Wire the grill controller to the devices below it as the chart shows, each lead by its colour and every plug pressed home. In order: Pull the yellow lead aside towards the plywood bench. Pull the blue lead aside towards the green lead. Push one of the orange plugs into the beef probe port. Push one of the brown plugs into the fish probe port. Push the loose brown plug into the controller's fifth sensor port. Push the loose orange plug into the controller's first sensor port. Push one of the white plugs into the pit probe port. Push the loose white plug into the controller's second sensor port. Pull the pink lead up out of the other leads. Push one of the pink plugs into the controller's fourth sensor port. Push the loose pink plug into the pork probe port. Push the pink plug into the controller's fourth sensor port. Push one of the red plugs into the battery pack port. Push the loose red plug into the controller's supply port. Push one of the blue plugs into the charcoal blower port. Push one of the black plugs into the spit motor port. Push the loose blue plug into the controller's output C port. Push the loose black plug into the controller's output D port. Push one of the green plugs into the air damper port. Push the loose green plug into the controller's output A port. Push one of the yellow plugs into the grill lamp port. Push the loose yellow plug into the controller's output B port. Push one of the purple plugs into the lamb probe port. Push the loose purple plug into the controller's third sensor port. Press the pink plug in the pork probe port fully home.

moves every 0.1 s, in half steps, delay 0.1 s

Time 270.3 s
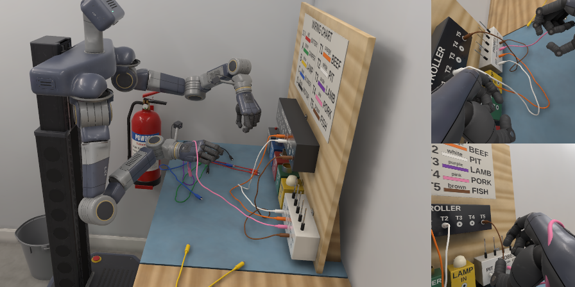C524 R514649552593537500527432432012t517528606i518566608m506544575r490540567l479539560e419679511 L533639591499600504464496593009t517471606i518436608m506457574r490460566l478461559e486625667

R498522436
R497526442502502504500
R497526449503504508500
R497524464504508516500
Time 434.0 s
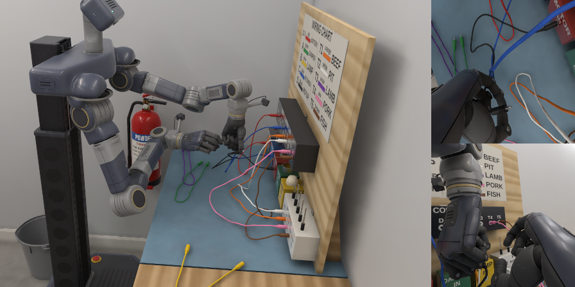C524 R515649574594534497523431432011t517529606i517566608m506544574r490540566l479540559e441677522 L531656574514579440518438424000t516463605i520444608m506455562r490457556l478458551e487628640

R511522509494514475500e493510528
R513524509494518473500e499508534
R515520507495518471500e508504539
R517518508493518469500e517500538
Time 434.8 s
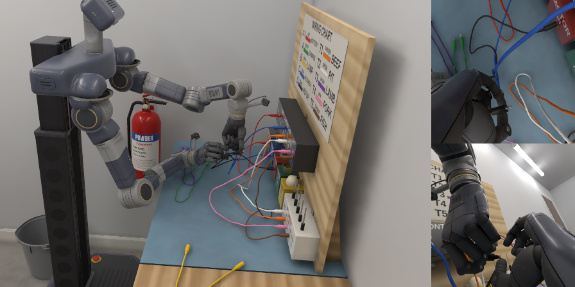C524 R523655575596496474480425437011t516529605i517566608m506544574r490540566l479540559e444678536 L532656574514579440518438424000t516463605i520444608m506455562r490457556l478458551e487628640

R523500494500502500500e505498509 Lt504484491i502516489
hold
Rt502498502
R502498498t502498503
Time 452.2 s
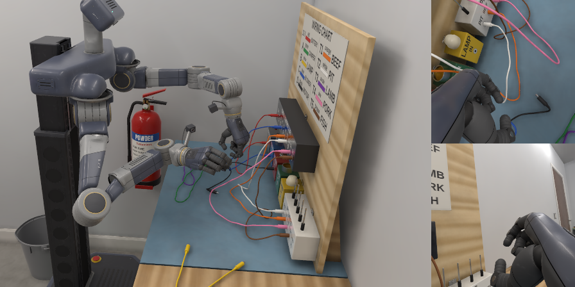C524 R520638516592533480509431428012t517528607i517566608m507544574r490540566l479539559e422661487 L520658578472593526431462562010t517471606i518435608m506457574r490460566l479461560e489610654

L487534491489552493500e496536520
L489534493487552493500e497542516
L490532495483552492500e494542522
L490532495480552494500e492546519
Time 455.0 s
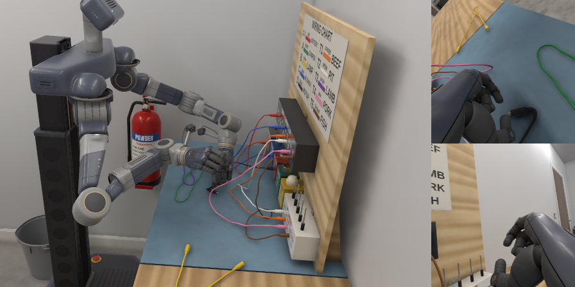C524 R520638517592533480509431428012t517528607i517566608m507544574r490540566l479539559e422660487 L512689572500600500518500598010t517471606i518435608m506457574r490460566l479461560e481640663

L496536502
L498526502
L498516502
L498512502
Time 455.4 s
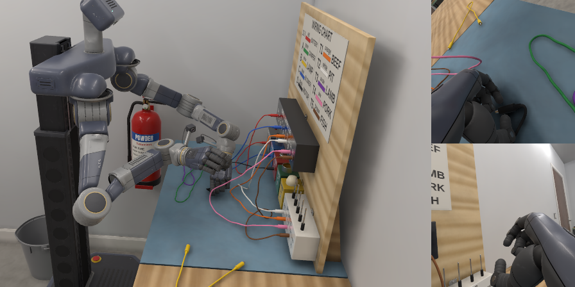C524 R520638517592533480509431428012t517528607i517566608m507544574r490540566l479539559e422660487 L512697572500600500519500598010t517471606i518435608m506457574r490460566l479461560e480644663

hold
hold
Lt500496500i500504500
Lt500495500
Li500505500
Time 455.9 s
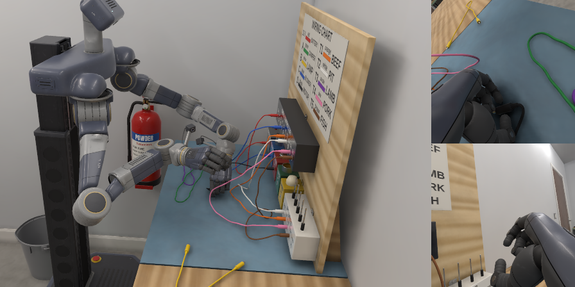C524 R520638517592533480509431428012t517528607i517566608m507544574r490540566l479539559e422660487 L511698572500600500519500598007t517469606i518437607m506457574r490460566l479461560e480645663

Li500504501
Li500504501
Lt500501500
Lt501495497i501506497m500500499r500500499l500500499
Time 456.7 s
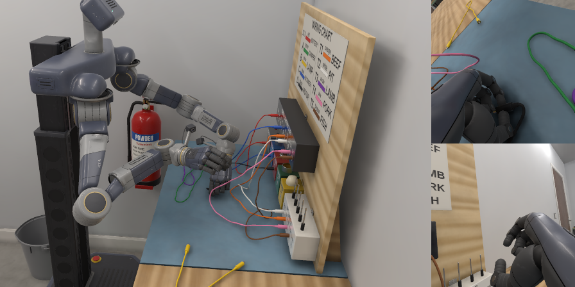C524 R520638517592533480509431428012t517528607i517566608m507544574r490540566l479539559e422660487 L512698572500600500519500598000t517464605i521444607m506457572r490460563l479461557e480645663

Lm500500497l501499498
Lt503485492i502516491m500500497r500500497l500500498
L498498502i502516490m500500497l500500498
L500486502m500500497r500499497l500500498
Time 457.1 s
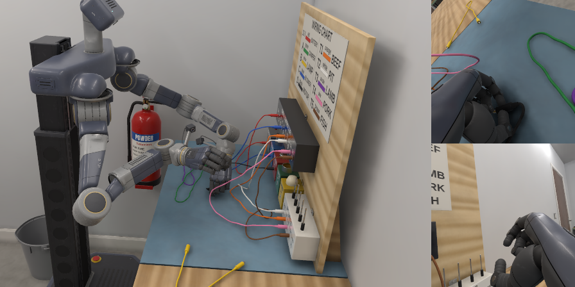C524 R520638517592533480509431428012t517528607i517566608m507544574r490540566l479539559e422660487 L511698572500600500519500598000t517464605i520443608m506457568r490460560l479460555e480645663

L500472502
L502454502500498498500t502484491m500499497l500499498
L507440507500496498500e513468507
L517428512500492500500r499499499l500499499e515458509
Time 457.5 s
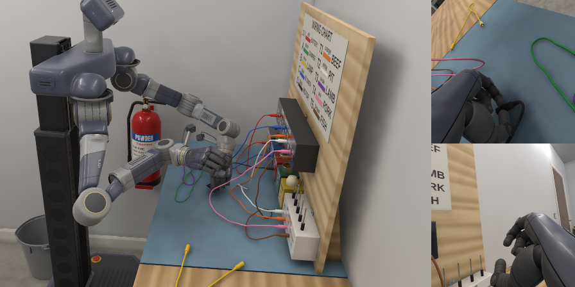C524 R520638517592533480509431428012t517528607i517566608m507544574r490540566l479539559e422660487 L512692572500600500518500598000t518464605i519444608m506456565r490459557l479460552e481642664

R497498506 L527418515502488500500
R496502524500496500500 L538412520502482500500
R494508548500490500500 L548414525502476500500m500499499r500498499
R489512573500490502500e532516523 L554422523502470500500e512448505
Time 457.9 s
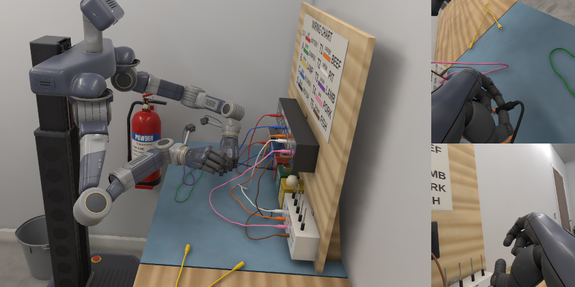C524 R520638519593533481510431428012t517528607i517566608m507544574r490540566l479539559e423661488 L518675575500600501509499600000t518464605i519443608m506456563r490458557l478459551e484633666

R487514593500490502500e551522539 L556430519502466498500
R488516607500490502500e557530556 L547448512502464498500
R487518613500492502500e558534570 L532464503500466500500
R485520617500492502500e553534579 L518478496500470500500
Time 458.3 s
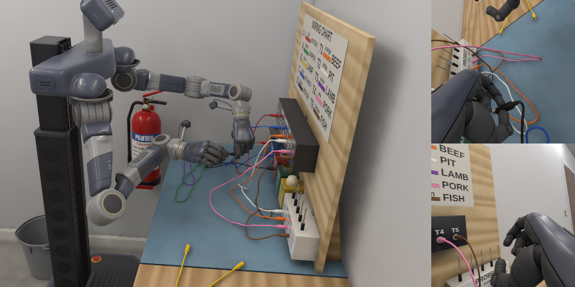C524 R518641538593534489516431429012t517528607i517566608m507544574r490540566l479539559e432666496 L530660579500600503484497599000t518464605i519444608m506455562r490457556l478459551e486623666

R485520615500490500500e528544591 L509486493502476500500
R486516603500490500500 L499492486500484498500
R488514589500492502500e509530573 L494494483500490498500
R490510569500490502500e497522556 L495496489
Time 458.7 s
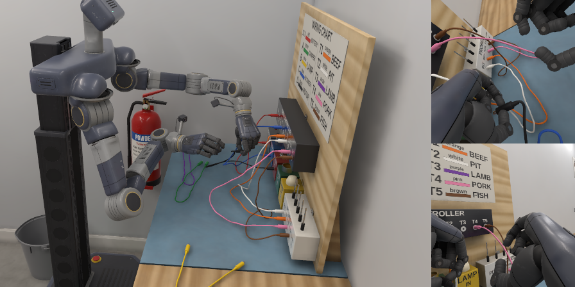C524 R515646565593535495522432430012t517528607i517566608m507544574r490540566l479539559e440676518 L533657577499600503465497594000t518464605i519444608m506455562r490457556l478459551e487619665

R494508548500490500500e495514532 L496498496500498500500
R496502524500494500500
R497500508
hold
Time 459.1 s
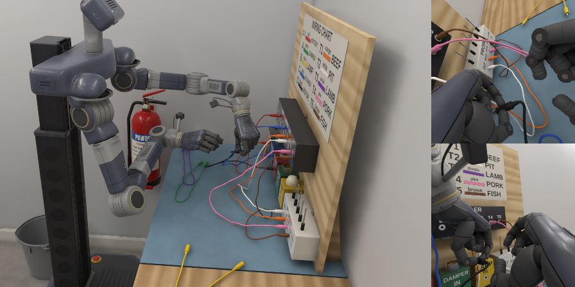C524 R514648574593536499526432432012t517528607i517566608m507544574r490540566l479539559e440678523 L533657576499600503464497593000t518464605i519444608m506455562r490457556l478459551e487619665

hold
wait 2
R498498498
hold
hold
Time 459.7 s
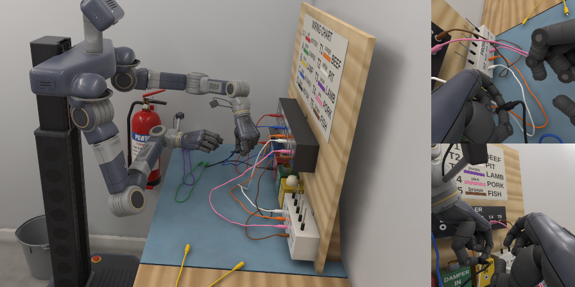C524 R514648574593536500526432432012t517528607i517566608m507544574r490540566l479539559e440678523 L533656576499600503464497593000t518464605i519444608m506455562r490457556l478459551e487619665

hold
R502502500506500501500
R508504501514502501500
R512506499520504502500
R514506499524504502500
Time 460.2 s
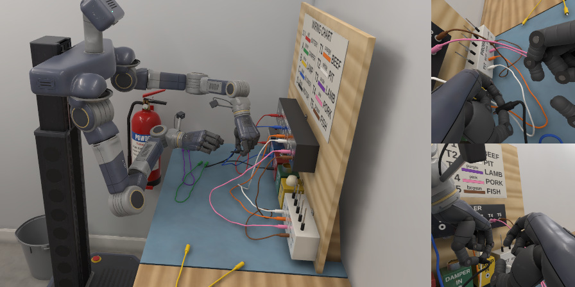C524 R515648574593537501526436428012t517528607i517566608m507544574r490540566l479539559e440678524 L533656576499600503464497593000t518464605i519444608m506455562r490457556l478459551e487619665

R516506499528504505500
R516506499532504505500e516494518
R516506499532506503500e519494516
R516506499532506503500e515496515
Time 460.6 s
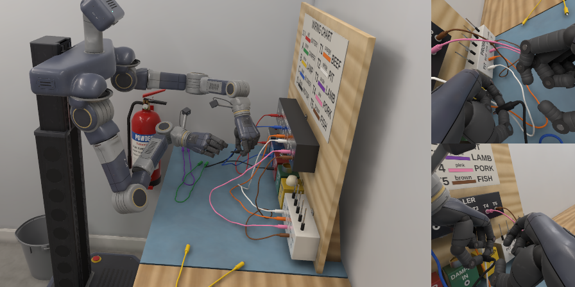C524 R519650574592539506526453416012t517528607i517566608m507544574r490540566l479539559e442678528 L533656576499600503464497593000t518464605i519444608m506455562r490457556l478459551e487619665

R514506499532504505500e513496515
R512506499530504505500
R516510499520504504500
R522514502510502501500
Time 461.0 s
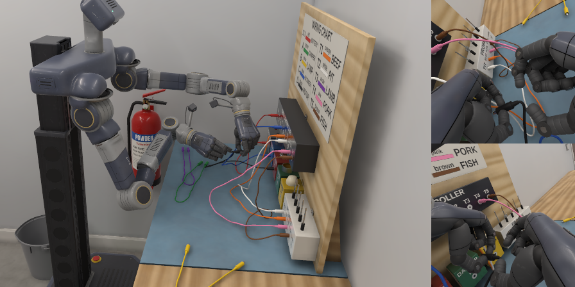C524 R523652574591539512523475406012t517528607i517566608m507544574r490540566l479539559e445677531 L533657576499600503464497593000t518464605i519444608m506455562r490457556l478459551e487619665

R520514502
R512514499
R504508498
hold
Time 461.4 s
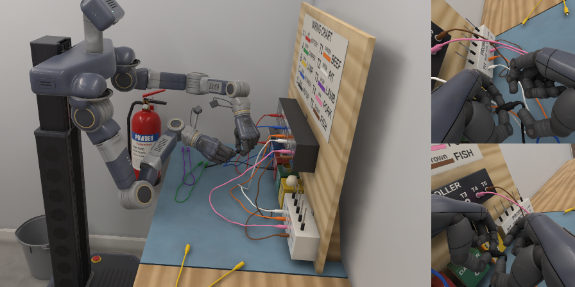C524 R527655574591539513522479405011t517528607i517566608m507544574r490540566l479539559e445677532 L533657576499600503464497593000t518464605i519444608m506455562r490457556l478459551e487619665

hold
Rt500504500i500495500
hold
Ri501495500
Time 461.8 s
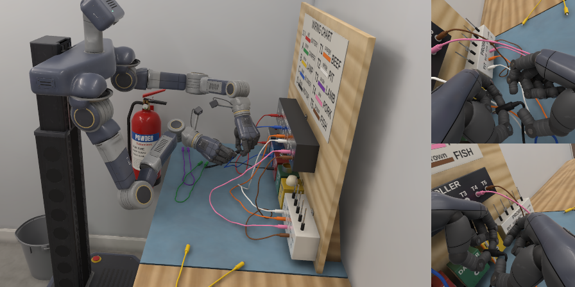C524 R527655574591539513522479405010t517529607i517565608m507544574r490540566l479539559e445677532 L533657576499600503464497593000t518464605i519444608m506455562r490457556l478459551e487619665

Rt500502500i501495500
Rt500502500i500495500
Rt500503500i500495500
Rt500503500i500495500
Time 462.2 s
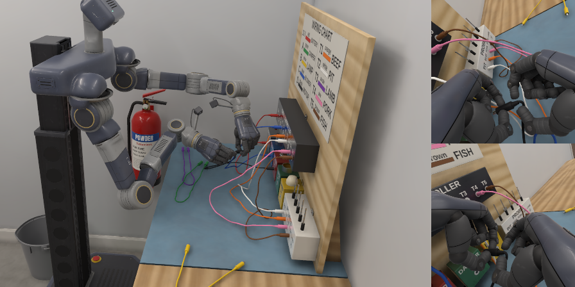C524 R527655574591539513522479405003t517533607i518558608m507544574r490540566l479539559e445677532 L533656576499600503464497593000t518464605i519443608m506455562r490457556l478459551e487619665

Rt500504500i501495500
Ri500499499
Rt500504499
Rt500500499i500498499
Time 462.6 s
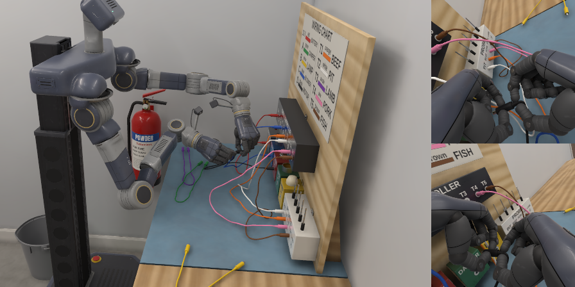C524 R527655574591539513522479405000t517536607i519555608m507544574r490540566l479539559e445677532 L533657576499600503464497593000t518464605i519444608m506455562r490457556l478459551e487619665

Rt501506496i502491496m500500499r500500498l500500499
Rt502513492i503485491m500500497r500500497l500500497
Rt502518489i504482487r500500497
Ri503482487m500500497r500500497l501500497 Lt501492496i502509496
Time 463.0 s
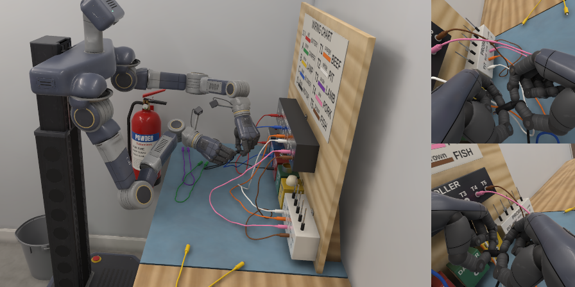C524 R527655574591539513522479405000t518537606i520553608m507544573r490540564l479539558e445677532 L533657576499600503464497593000t518464606i519444608m506455562r490457556l478459551e487619665

Rm500500497r500500497 Lt499500500i500501500
Rm500500497r500500497l501501498 Lt500501500i500499500
Rt502518489m500500497r500500497l500500498 Lt500502500i499497499
Ri504481486m500500497l500500498 Lt500503499i499496499
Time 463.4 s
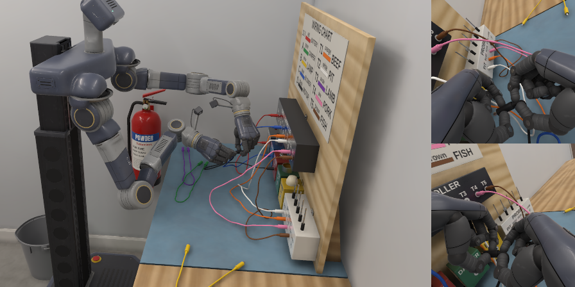C524 R527655574591539513522479405000t517537606i519553609m507544569r490540561l479540555e445677532 L533657576499600503464497593002t518466606i519443609m506455562r490457556l478459551e487619665

Rm500500497r500501497l500500498 Lt500505499i499493499m500501503r500501502l500501502
Lt499506500i499495500m500501506r500500504l501503503
Rt503519488m500500497l500501499 Lr500501504l500501505
Rm500501498r499501499l500501499 L498490502t500500501m500500506r500503504l500500503
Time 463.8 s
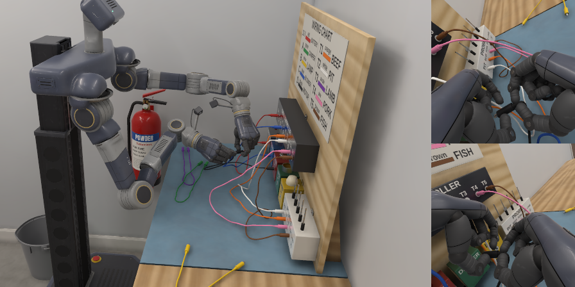C524 R527655574591539513522479405000t517537606i519553609m507544565r491541558l479540552e445677532 L533656576499600503464497593010t518471606i518436608m506456565r490458558l478460553e487619665

L498472502m500500506r500502504l500500502
R500492502498502500500 L499450508m500501505r500501505l501500502
R503480508494504499500r500501499l500501499 L499434514
R510468517488506499500 L500424524l500500502
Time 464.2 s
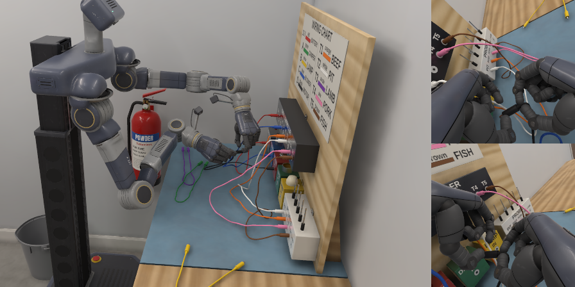C524 R527655574591539512522479405000t517537607i519553609m507545563r490542557l479541552e446677532 L533651576499600503464497593011t517471607i517435608m506456573r490460564l478461557e487616665

R520456524482510496500e544476540 L499418534l500500502e497456512
R527448529478514496500e541478556 L498416540e495454516
R533448529474516496500e540474562 L498416546e493458515
R538452526470518493500e535472559 L498422546e493462515
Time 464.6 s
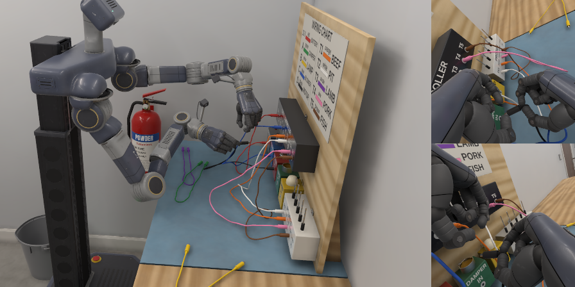C524 R532646578592538501514467407000t517537607i519553609m507545563r490542556l478542551e455672540 L533633583500600503463497593010t518471607i517435608m506457574r490460566l478461559e486607668

R542462520469518493500e527472553 L498430544
R547474516469518493500 L498440538
R549482511470518493500 L499454530
R550488505472516493500 L498470518
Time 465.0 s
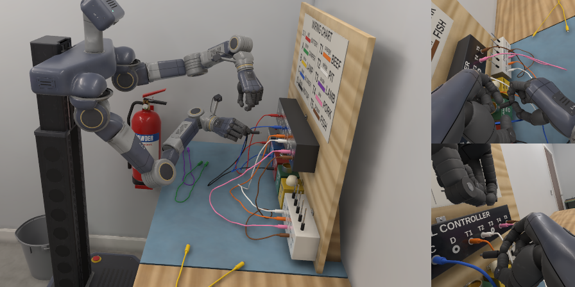C524 R542638583592532479500445416000t517537607i519553609m507545563r490542556l478542551e462666552 L533618593500600503463497593010t518471607i517435608m506457574r490460566l478461559e484599671

R548494502478512496500 L497486508
R544496500486508497500
R538498500494504499500
R524498498498500500500
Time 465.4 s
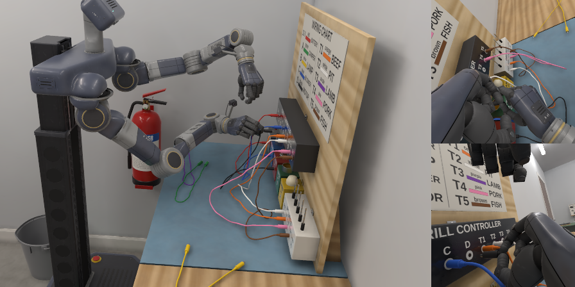C524 R553636583590524465490432427000t517537607i519553609m507545563r490542556l478542551e467658557 L533614596499600503464497593010t518471607i517435608m506457574r490460566l478461559e484598672

R508498499
hold
hold
hold
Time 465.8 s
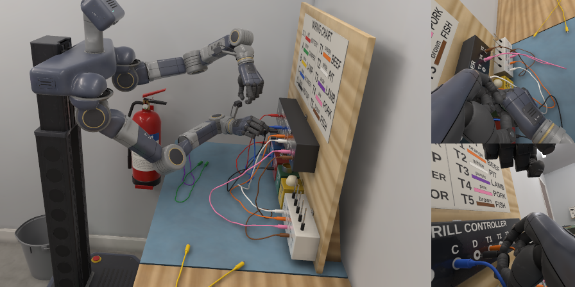C524 R557636583590524464490432428000t517537607i519553609m507545563r490542556l478542551e468657558 L533614596499600503464497593010t518471607i517435608m506457574r490460566l478461559e484598672

hold
L498500496
hold
hold
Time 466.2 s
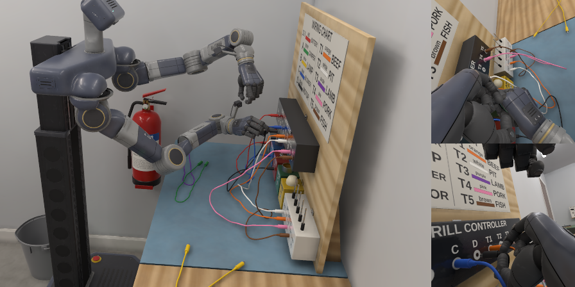C524 R557636583590524465490432428000t517537607i519553609m507545563r490542556l478542551e468657558 L533614596499600503464497593010t518471607i517435608m506457574r490460566l478461559e484598672

hold
R500498498500504498500
R504496496501508492500
R506494497501510490500
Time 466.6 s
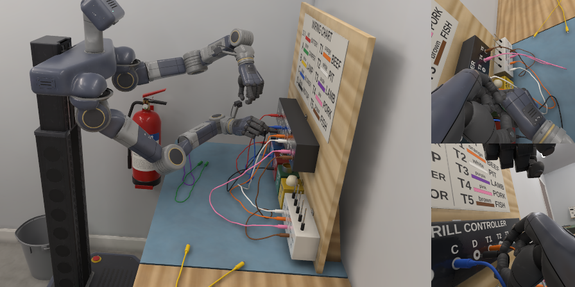C524 R557636583590524464489432428000t517537607i519553609m507545563r490542556l478542551e469656559 L533614595499600503464497593010t518471607i517435608m506457574r490460566l478461559e484598672

R507496495501508494500
R507498495
R506498497 L496498498
R502498498
